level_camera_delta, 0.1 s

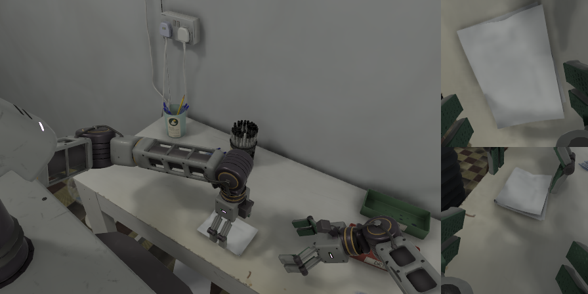R 208 702 468, -73 61 32, 44 6 90, 112. L 57 725 537, 2 100 5, 58 -5 81, 112. Camera 770, 2 63 78, 100 -4 0

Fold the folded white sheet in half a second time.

R500500500 L518508493505501496500
